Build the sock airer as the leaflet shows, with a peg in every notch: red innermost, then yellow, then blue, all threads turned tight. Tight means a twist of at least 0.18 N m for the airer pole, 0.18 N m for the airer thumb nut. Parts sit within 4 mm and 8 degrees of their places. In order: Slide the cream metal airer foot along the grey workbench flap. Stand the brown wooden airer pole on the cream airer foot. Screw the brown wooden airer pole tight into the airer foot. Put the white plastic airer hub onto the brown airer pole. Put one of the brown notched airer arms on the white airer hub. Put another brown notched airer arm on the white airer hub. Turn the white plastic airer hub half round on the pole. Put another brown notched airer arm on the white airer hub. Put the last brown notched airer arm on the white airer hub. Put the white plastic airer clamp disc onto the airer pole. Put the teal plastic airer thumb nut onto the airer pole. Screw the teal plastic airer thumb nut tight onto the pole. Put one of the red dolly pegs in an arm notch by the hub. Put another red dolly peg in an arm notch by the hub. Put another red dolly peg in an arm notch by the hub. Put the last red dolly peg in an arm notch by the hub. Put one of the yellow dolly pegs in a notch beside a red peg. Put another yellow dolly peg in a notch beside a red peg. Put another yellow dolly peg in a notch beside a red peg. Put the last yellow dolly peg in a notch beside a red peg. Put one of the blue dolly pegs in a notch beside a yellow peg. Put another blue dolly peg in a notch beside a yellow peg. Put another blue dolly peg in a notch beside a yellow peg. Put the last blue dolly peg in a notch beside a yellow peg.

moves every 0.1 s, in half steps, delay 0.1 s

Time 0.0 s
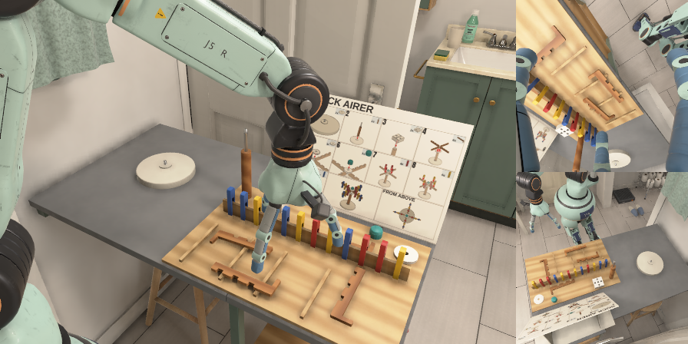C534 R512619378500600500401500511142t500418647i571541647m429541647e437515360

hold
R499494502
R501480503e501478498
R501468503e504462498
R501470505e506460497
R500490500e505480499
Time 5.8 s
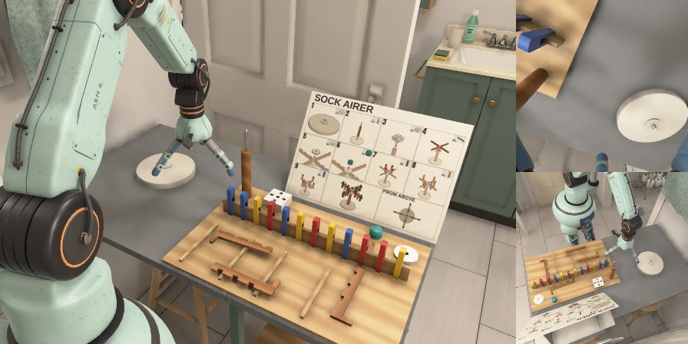C534 R457653484501600498415501553142t500391627i596555629m404555629e442530420

R424546606502514501500
R424546606503514502500
R426548603504514500500
R427546601504514500500
R440538583504512500500
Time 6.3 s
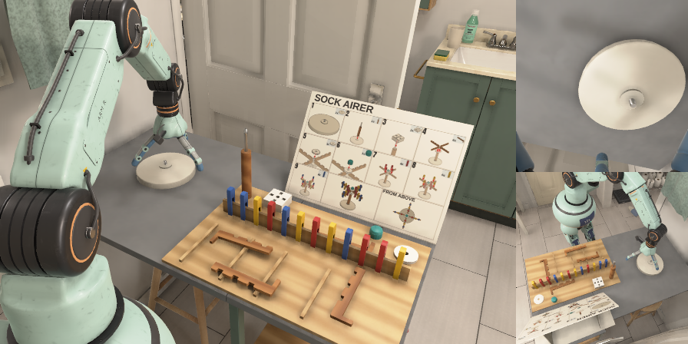C534 R436665511501600499423501564142t500391627i596555629m404555629e433551438

R458526557503508502500
R480514530
R496506511
hold
R500500500
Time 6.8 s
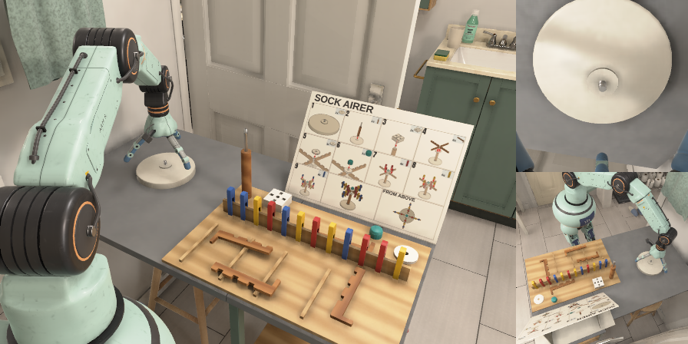C534 R428670522500600500426499567142t500391627i596555629m404555629e428566445

hold
R500504500
R500510500
R500520500
R500530500
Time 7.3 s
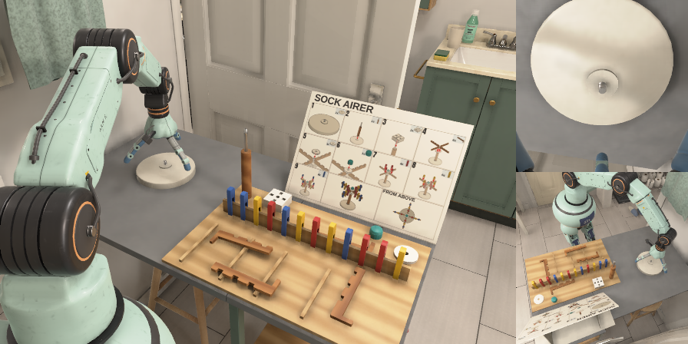C534 R428671522500600501426499567142t500391627i596555629m404555629e428566445

R498536499
R499538497t500502502i499499501m501499501
R499532497t500505505i495497504m505497504
R500522500i495497503m505497503
R500512500t500504503
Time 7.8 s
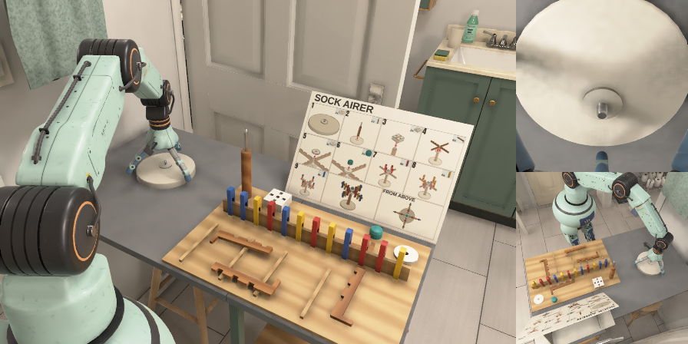C534 R428680521500600501426499567142t500394630i593553631m407553631e428572447

Rt500507505i496498502m504498502
Rt500507505i495497503m505497503
Rt500505504i495497504m505497504
Rt500504503i495497504m505497504
Rt500503503i496498504m504498504
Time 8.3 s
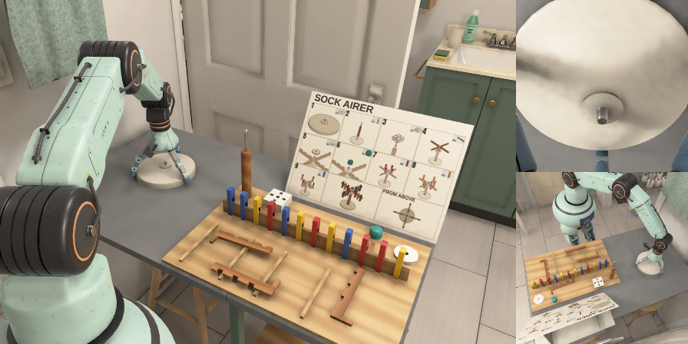C534 R428681521500600501426499567142t500402636i586549636m415549636e428573447

Rt500499500i500501500m504498504
Rt500506502i490495505m509495505
Rt500519507i474485511m525485510
Rt500531510i457475512m542476511
Rt500532511i455474512m544475511
R501502498t500532510
R505502496m543475511
R510502490
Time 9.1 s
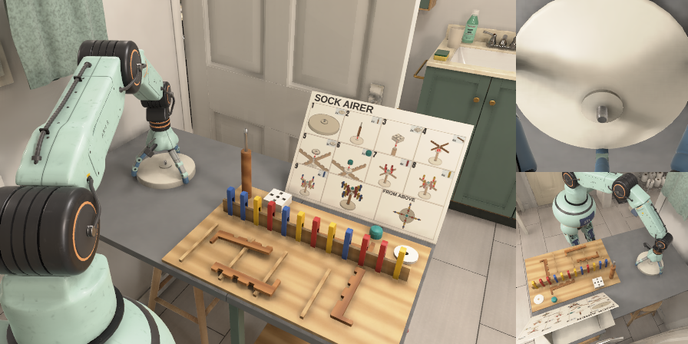C534 R428681521499600501426499567142t500406638i582548637m418548638e428572447

R517502482i456473512m543474511
R528502472
R537502464
R546502457t500527508
R545502459t500525507i457472513m543472513
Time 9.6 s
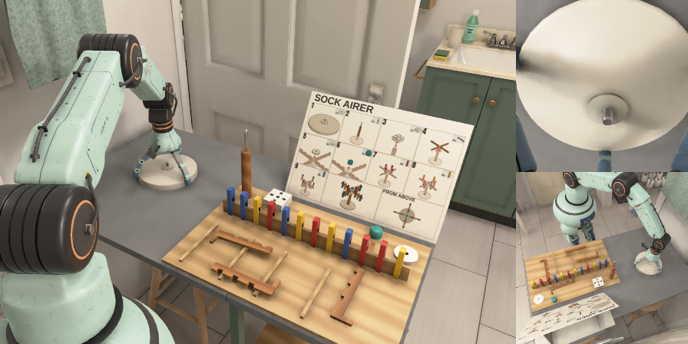C534 R431681518501600500426501567142t500412641i582554636m418553636e429569446

R538502466t500512504i481486510m519487510
R528502475502500501500t500500499i501500500m499500500
R519502483t500497498i502501498m498501498
Rt500494496i503500498m496500498
R508500493t500483489i509501495m491501495
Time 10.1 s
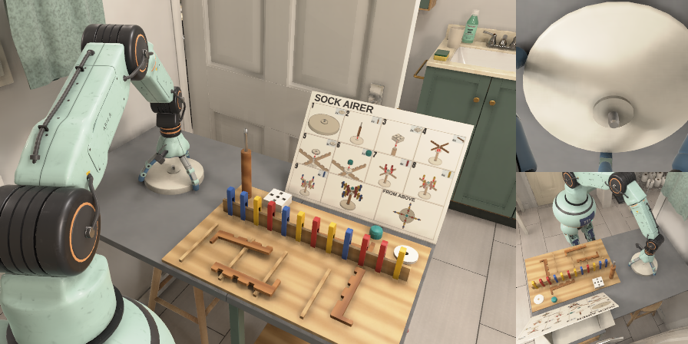C534 R438681512501600500426501568142t500411640i586558632m414557633e433564444

Rt500482488i510501494m490501494
R503492499i510500494m491499495
R500482500i504497499m497498499
R500464500t500498499i501497501
R500448500
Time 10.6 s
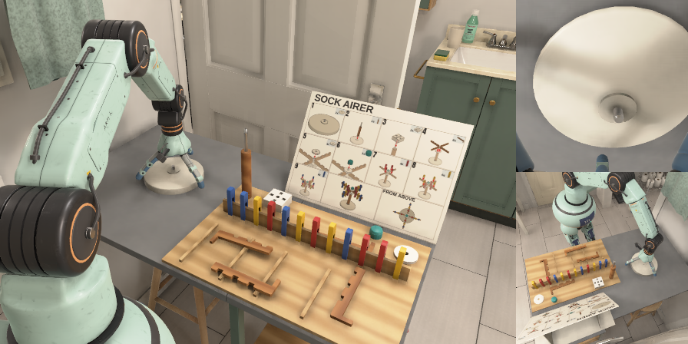C534 R439678511500600500426500568142t500392627i597557627m403556627e434562443

R500450500m501499501
R500464500
R500482500
R500492500
hold
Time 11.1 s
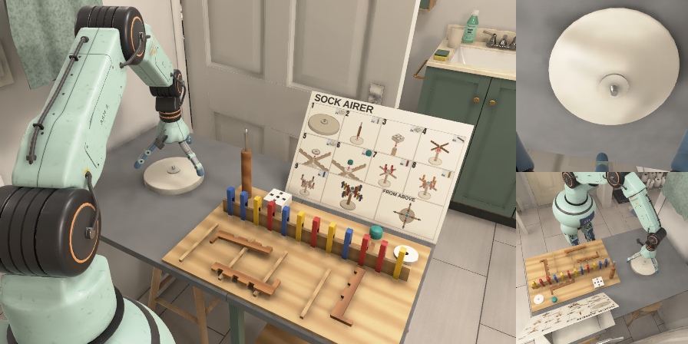C534 R438669511500600501426500567142t500391627i596556628m405555629e433555440

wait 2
Rt500501501i498499501m501499501
Rt500508507i492495507m507496507
Rt500517514i484490513m516491513
Rt500523516i479488515m521488515
Rt500519512i482490512m518489512
hold
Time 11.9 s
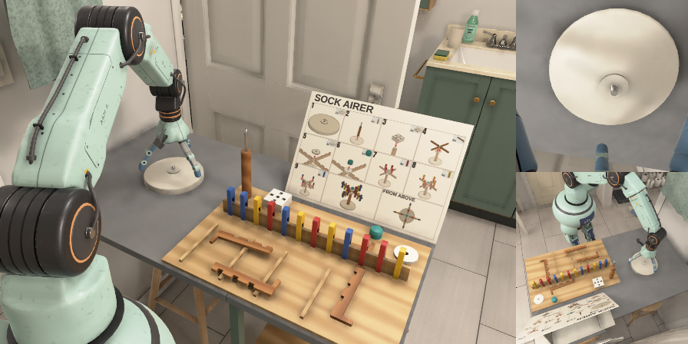C534 R438668511500600501426500567142t500407640i582547640m418548640e433555440

Ri495497503m505497503
hold
Rt500501501i498499501m502499501
R502498501t500512500i489494500m511494500
R506494501503498499500t500512500
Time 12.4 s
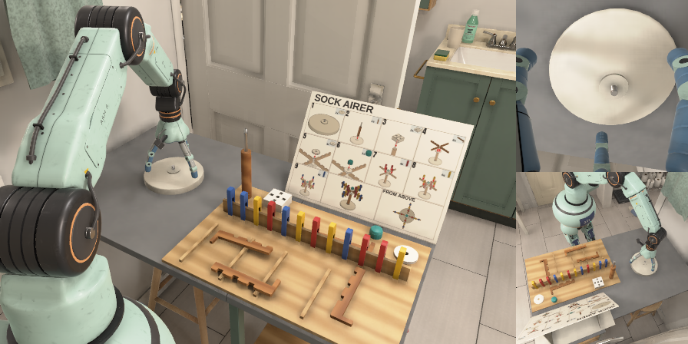C534 R438668511500600500426500567142t500419647i570541647m429541647e433555440

R517490503503494499500t500510499i491495499m509495499
R527484502503492499500t500507499i491495499m509495499
R531478502505490499500t500506500i490494500m510494500
R534474501506490497500t500505500i490494500m511494500
R537476500505490496500t500506500i489493500m511494500
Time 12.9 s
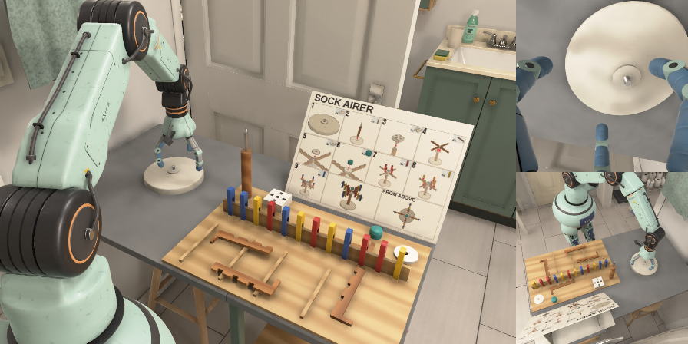C534 R445664512501600504422498562109t500435646i553531647m447531646e436553439

R537476500505488496500t500507500i490494500m511494500
R537476500505488496500t500508500i490494500m511494500
R535474499504488498500t500509500i489494500m511494500
R533474498504488498500t500509500i490494500m510494500
R536476498503486495500t500509500i490494500m510494500
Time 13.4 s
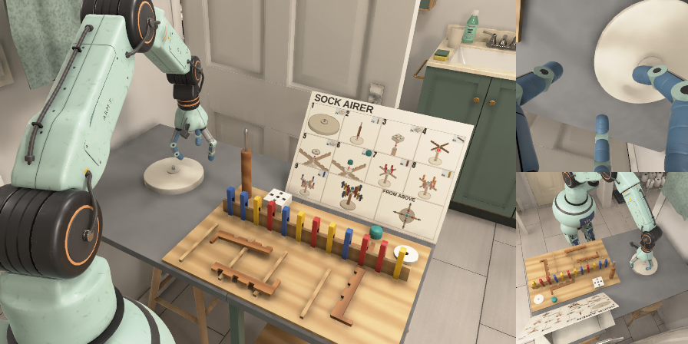C534 R454657513503600509415498553078t500446646i538522647m463522646e440548435

R534478497501484494500t500511500i491495500m508495500
R533476496499482495500t500512500i496497500m504498500
R534476494495480493500t500512500i497498500m503498500
R535476492495478493500t500501500
R534476494495478493500t500507498i487493496m513492496
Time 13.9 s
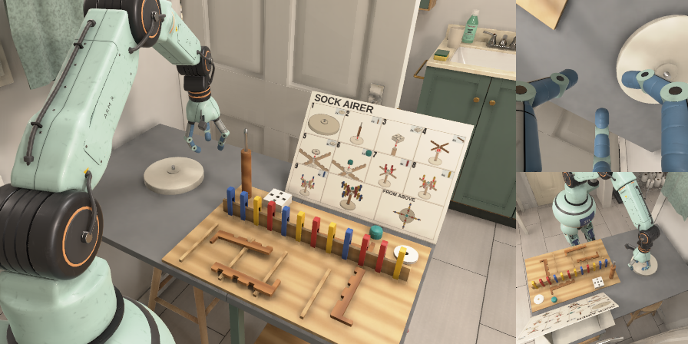C534 R464651511507599509408503538053t500463646i529516647m471517646e443545433

R533476491493480492500t500505500i499500500m501500500
R534476490495482493500t500510498i491495497m509495497
R532476489494484494500t500516495i484491493m515491493
R531480486495488497500t500500501i504503501m495503501
R531484483496492500500
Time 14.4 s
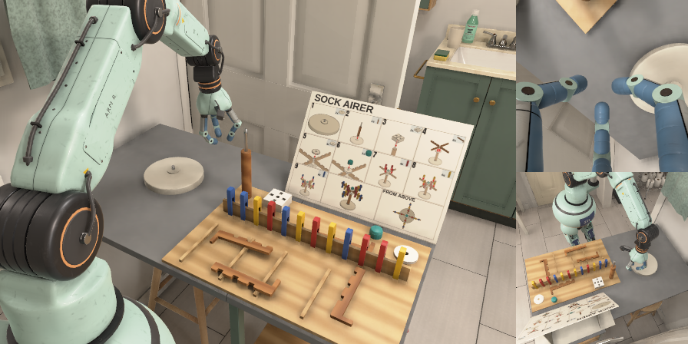C534 R473644509512599506403510521022t500476643i515508642m485508642e445542430

R529486478
R527488474496502502500
R525490473498506503500m498501501
R522492474497508505500t500499500
R521490471497508505500
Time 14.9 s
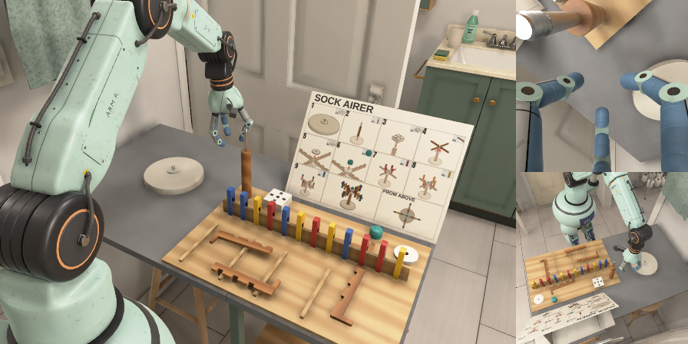C534 R481641502510599504403509521047t500469647i527516646m472516646e449539427

R523490472499508506500
R520490473500508504500
R520492473498508503500
R519490472499508506500
R519490472499508506500
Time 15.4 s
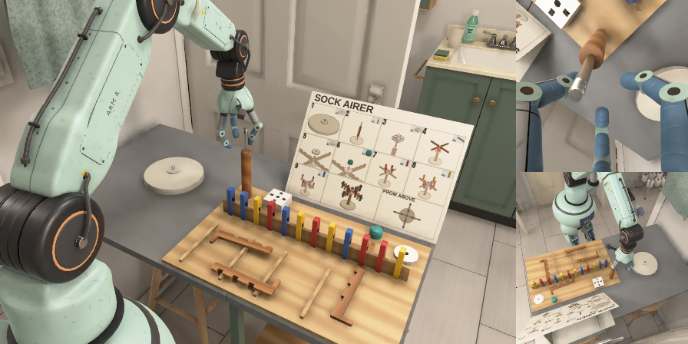C534 R486638494505600501404505528048t500468647i527516646m472516647e452536423

R518492473500506504500
R517492475500506504500
R514492480500506504500
R509496484498504503500
R505498491
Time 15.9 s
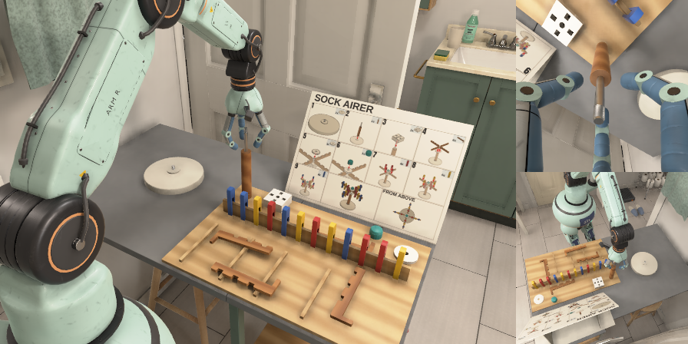C534 R491636488501600501406500534048t500468647i527516646m472516647e455533419

hold
R500500500
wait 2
R500504500
R500508500
R500516500
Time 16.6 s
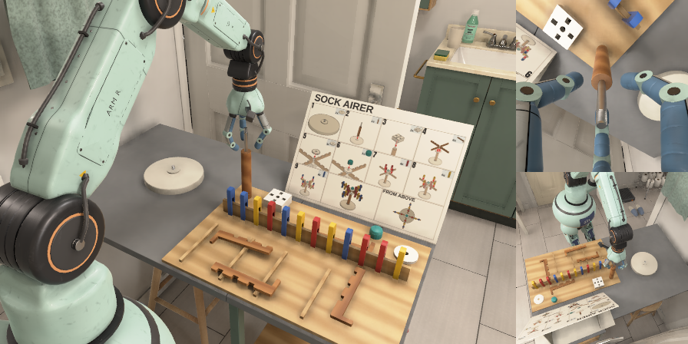C534 R491637487500600501406500534048t500468647i527516646m472516647e456533418

R500528500
R500534500
R500534500t500501500i500499500m501499500
R500528500t500505500i497497500m504497500
R500520500
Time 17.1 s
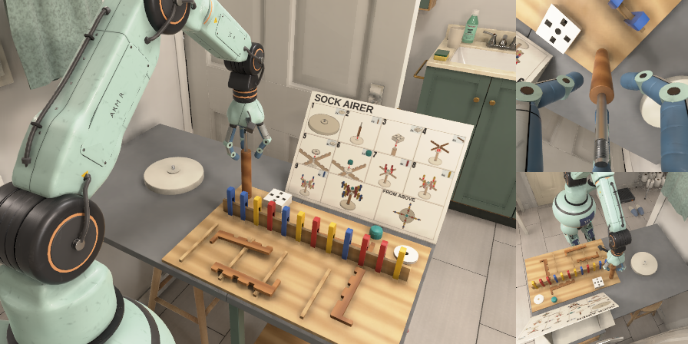C534 R491644487500600500406500534047t500469647i527516646m473516647e457536421

R500508500t500505500i496498500m505498500
R500502500t500505500i496498500m505498500
Rt500505500i496498500m505498500
Rt500505500m504497500
Rt500505500i496498500m504497500
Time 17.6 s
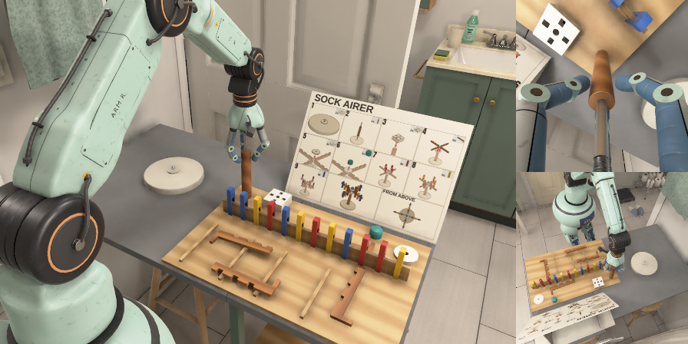C534 R491646487500600500406500534032t500477647i521512646m480512647e457537421

Rt500505500m504497500
Rt500505500i496498500m505497500
Rt500501500i496498500m501500500
Rt500504498i495497498m506496497
Rt500511495i487493493m514492492
Rt500514493i484491491m518490490
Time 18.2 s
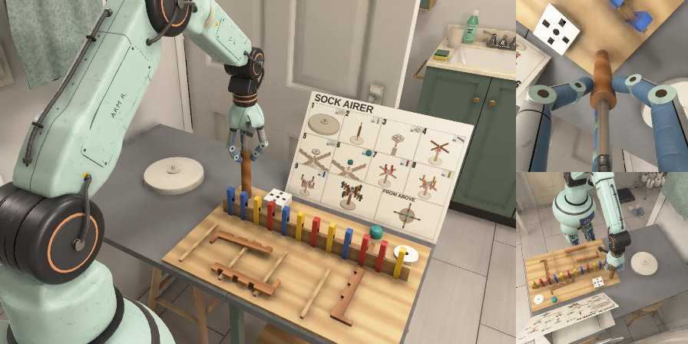C534 R491646487500600501406500534024t500481647i518511647m482510647e457537421

R500494500t500511495i487492493m515492492
R500482500
R491468504500494500500
R475456511500482500500
R446458526500456500500t500511495i486492493m516491492
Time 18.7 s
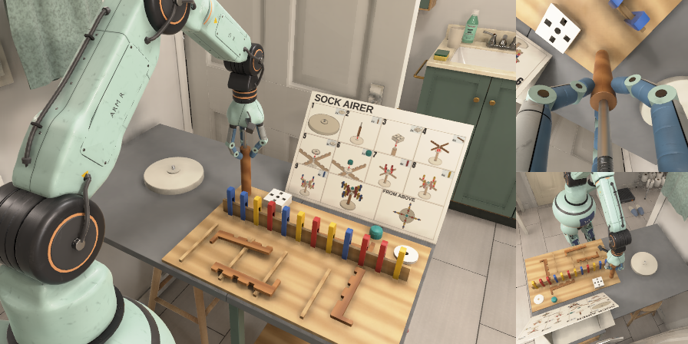C534 R491643487500600501405500533022t500482646i518510646m483510646e456535420

R415472543499430502500t500513494i484491491m518490490
R395484554499414502500t500514493i482490490m519489489
R392490555500412500500t500515492i481489489m520488488
R391488552500412500500
R388486553500410500500
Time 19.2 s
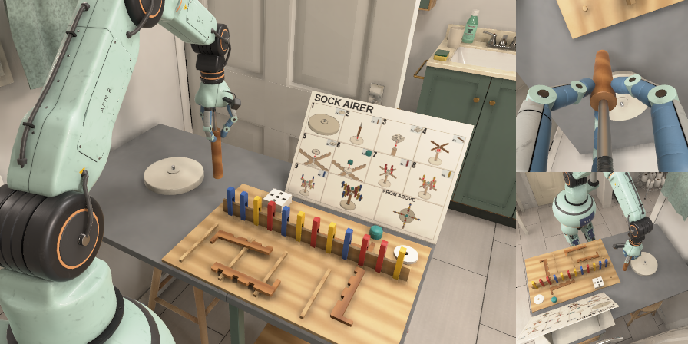C534 R468636499500600500405500470022t500483646i517510646m483509646e446534424

R390486554502410501500
R390488554502412501500
R412498544500430500500
R442512529499452502500
R470514515501472503500
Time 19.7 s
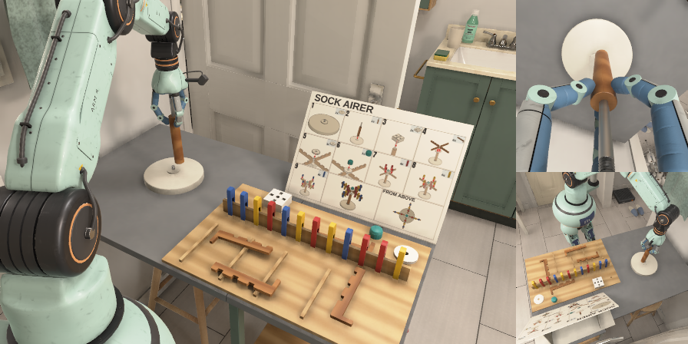C534 R439633512501600500455501411021t500483646i517510646m483509646e433540431

R490506506
R497500501
hold
hold
hold
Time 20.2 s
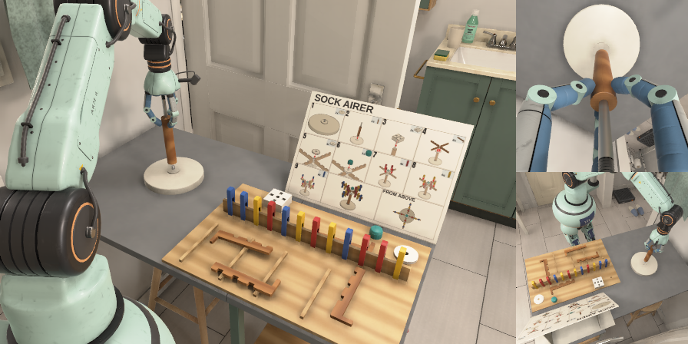C534 R435635514500600500466500406021t500483646i517510646m483509646e431542432

R502502501
R502504501
R501506503497500501500
R501508503
R501512503
R500510500
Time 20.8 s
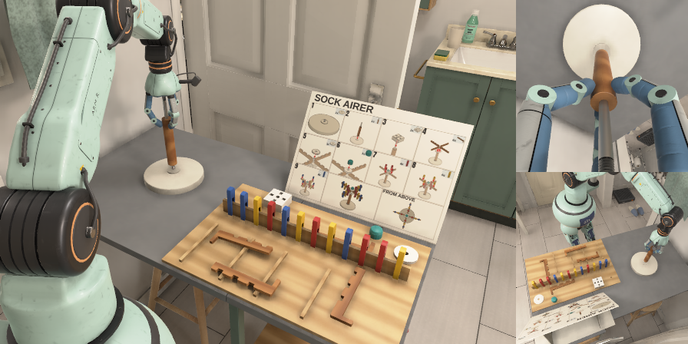C534 R435636515499600499466499406021t500483646i517510646m483509646e431544433

R500510500
R500508500
R500508500
R500508500
R500506500
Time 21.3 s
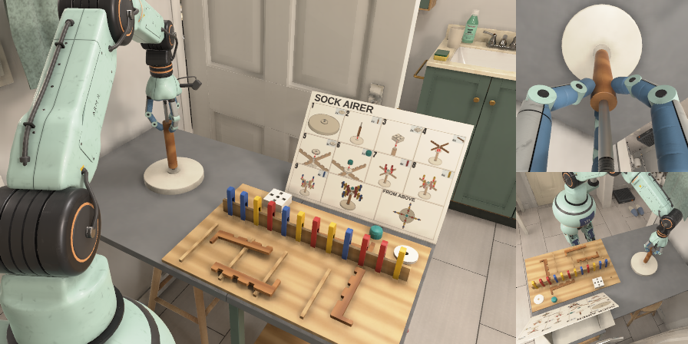C534 R435639515499600499466499406021t500483646i517510646m483509646e431545434

Rt500514493m521489488
hold
hold
R501502498500550500500
R501502498500600500500
R501502498499616502500
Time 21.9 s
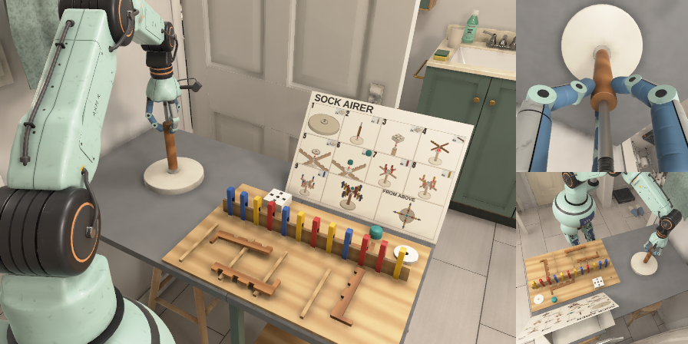C534 R435640515499600499452499412021t500483646i518510646m484510646e431545434

R501502498499618502500
R501502498500618500500
R501502498498620499500
R499502497500618500500
R499502497500620500500
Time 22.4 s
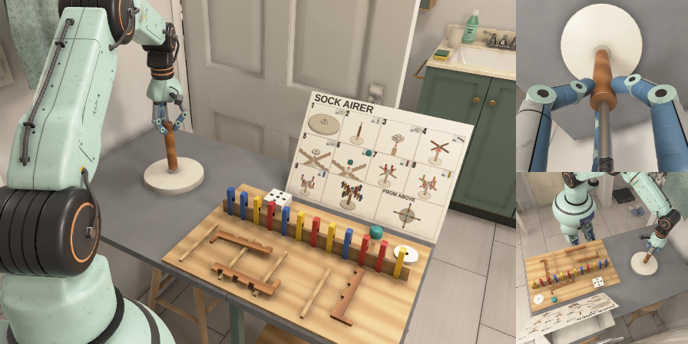C534 R435640515498600501400498503021t500483646i518510646m484510646e432544434

R499502497499618502500
R499502497499616502500
R499502497500620500500
R497502498500620500500i480490489m520488488
R497502498500616500500
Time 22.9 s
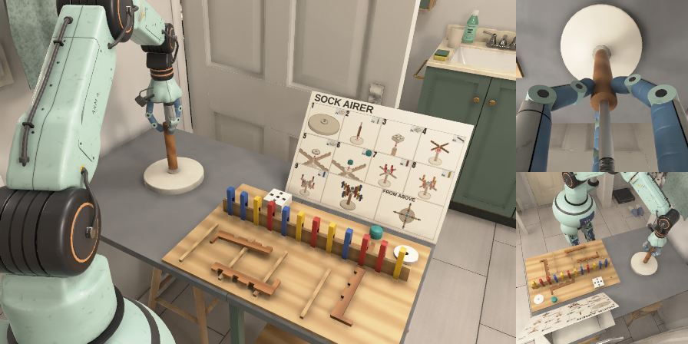C534 R435640514499600502459498591021t500483646i518510646m484510646e432543433

R498502499500616500500
R498502499500620500500
R497502501500618500500
R497502501500620500500
R497502501500618500500
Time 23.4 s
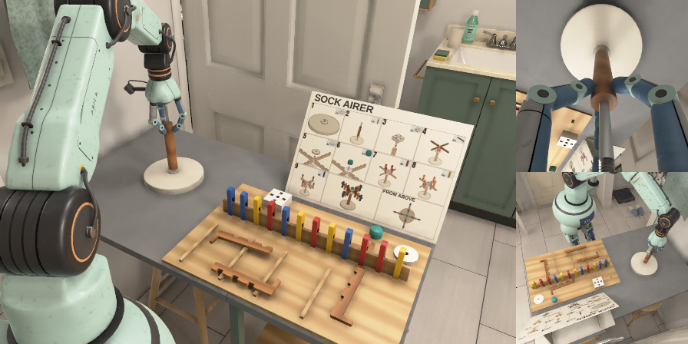C534 R435640514501600502564498577021t500483646i517510646m484510646e431543433

R499502502500618500500
R499502502500618500500
R499502502502618501500
R499502502500620500500t500510495i485493492m515491492
R501502503500620500500t500504499i494497498m505497498
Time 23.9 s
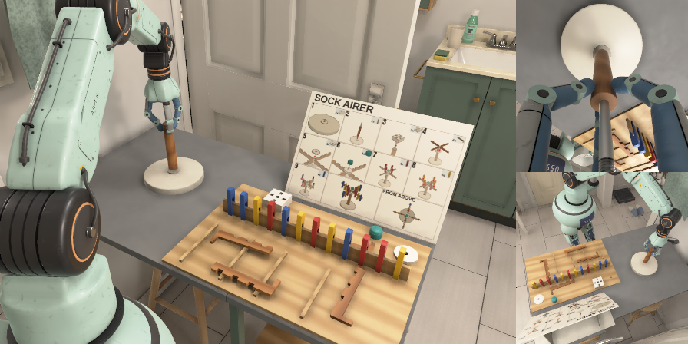C534 R435640514502600500597499477021t500483646i518510646m484510646e430544434

R501502503500604500500t500499500i501501500m499500500
R500502500500518500500t500497500i502501500m497501500
R501502498500430500500t500496500i503502500m496502500
R501500498500390500500
R501498498500382500500
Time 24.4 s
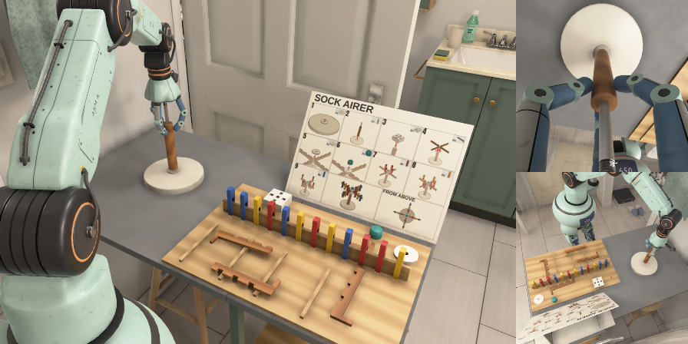C534 R435640514501600499581499442028t500480646i520511646m481511647e431545434

R500500500502380501500t500498500i499500500
R500500500502382501500t500498500i499500500m499500500
R501500498500382500500t500498500i500500501
R501500498500382500500t500498500i501500500
R503500499500382500500
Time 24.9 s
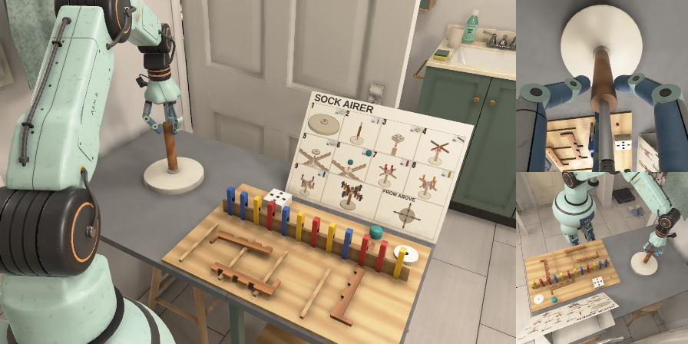C534 R435640514501600501588498547032t500476646i521512646m479512647e431543433

R503500499498382499500
R500500500498384499500
R499500502500382500500
R502500501500380500500
R502500501498380499500
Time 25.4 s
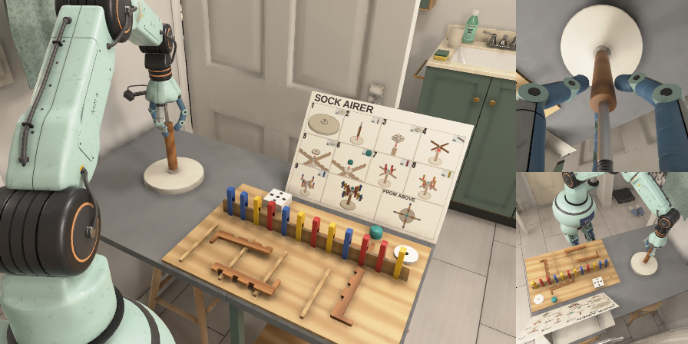C534 R435640514500600502497498600034t500475646i522512646m479512647e431543433

R500500500498384499500
R499500502500380500500
R500500500500380500500
R500500500498382499500
R500500500498382499500
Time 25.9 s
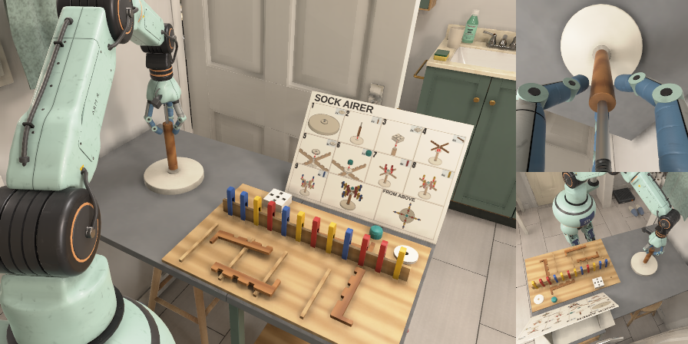C534 R435640514499600501409499541034t500475646i522512646m479512647e431544433

R499500502500380500500
R499500502500382500500
R500500500501382498500t500504500i496498500m505498500
R498500499501380498500
R498500499500390500500t500504500m505497500
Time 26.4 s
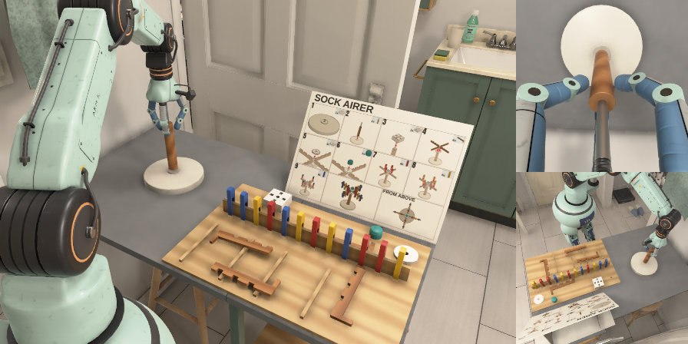C534 R435640514500600500423500436032t500476646i521512646m479512647e431544434

R500500500500432500500t500504500i496498500m505497500
R502500501500474500500t500499500i496498500m501499500
Rt500505498i493496497m508496496
R501502498t500511495i486492492m516491491
Ri487492492
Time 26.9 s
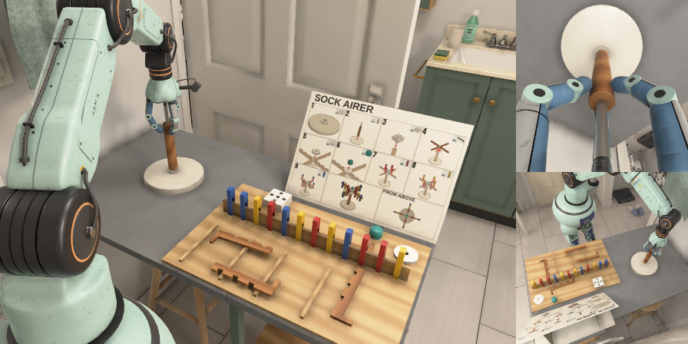C534 R435640514500600500466500406025t500479646i517510647m483510647e431544434

R500500500m515492492
R500500500500508500500i488493494
R500500500500550500500
R500500500500594500500
R500500500500614500500i487493493m516491492
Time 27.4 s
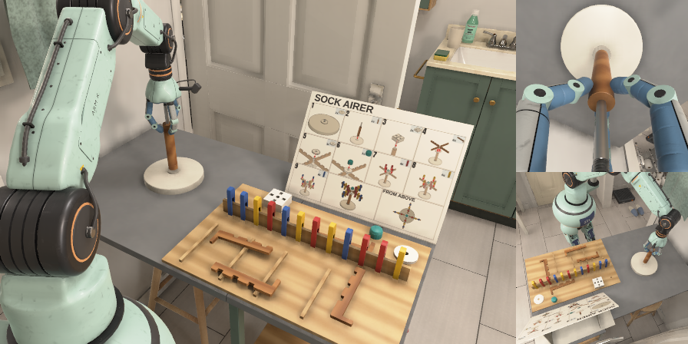C534 R435640514500600500451500413022t500480646i517509646m484509646e431544434

R500500500500618500500t500512494i485492491m517490490
R501500498500618500500t500514494i483491490m519489489
R501500498500618500500t500515493i482490489m520489488
R501498498500618500500i482490490
R501498498500620500500m520488488
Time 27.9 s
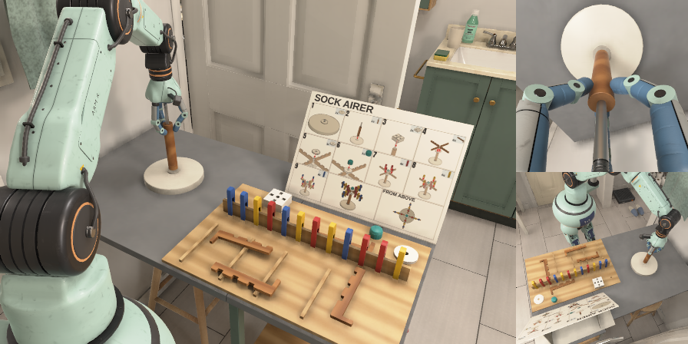C534 R435640514500600501400500502022t500481646i516509646m484510646e431544434

R501500498500618500500
R501500498500618500500
R499498497500620500500
R499498497500618500500
R499500497502616501500
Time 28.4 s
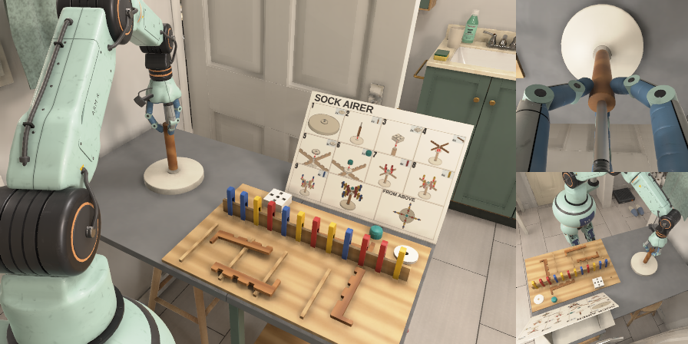C534 R435640514500600500460500591022t500481646i516510646m484510646e431544434

R499500497502618501500
R498498499499620502500
R500498500499618502500
R498500499500618500500
R498500499500620500500
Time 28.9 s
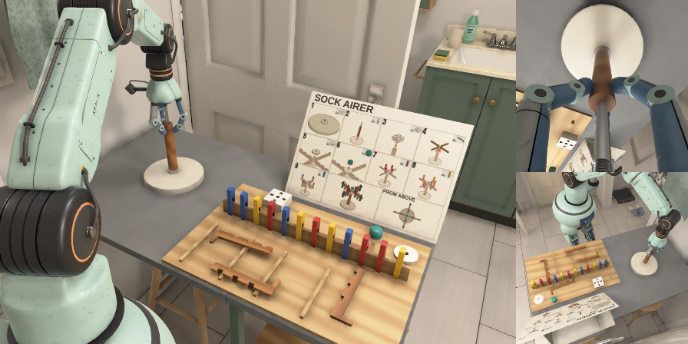C534 R435640514500600500563500577022t500481646i517509646m484510646e431544434

R498500499500618500500
R500498500500620500500
R500498500500620500500
R500500500500618500500t500510495i485493492m515490491
R500500500500618500500t500504499i495497498m505497498
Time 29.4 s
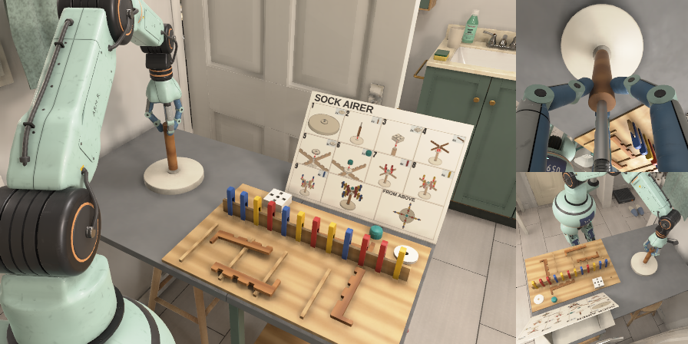C534 R435641514500600500597500476022t500481646i517509646m484510646e431544434

R500498500501602498500t500499500i501501500m499501500
R500500500501518498500t500497500i503502500m497502500
R500500500500430500500t500497500
R500500500500390500500i502501500
R500500500500382500500m497501500
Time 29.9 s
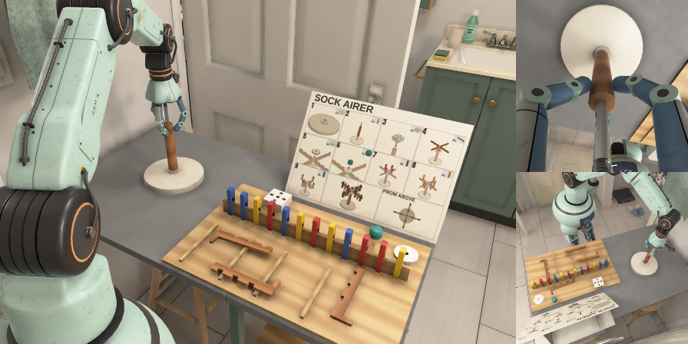C534 R435640514500600500581500441028t500478646i519511646m482512647e431544434

R498500499500382500500t500499500i501501500
R500500500500382500500t500499500i501501500
R500500500500382500500t500499500
R500500500500380500500
R500500500500382500500t500499500
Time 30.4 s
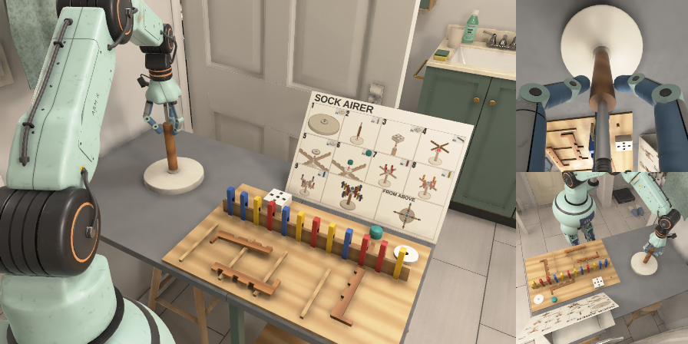C534 R435640514500600501588500547032t500476646i521512646m479512647e431544434

R500500500500384500500
R500500500498382499500
R500500500498382499500i501500500
R500500500500382500500
R500500500500382500500
